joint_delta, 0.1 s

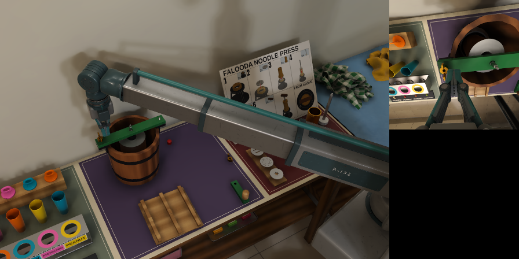R joints -31 96 230 209 0 -96 47, 814 464 245, 0 0 -100, -26 -96 0, 0. Torso joints 669. Base. Camera -62 837 1234, 52 -44 -73, -64 -77 1

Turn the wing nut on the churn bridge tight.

R494494495496500506493500 B500500500
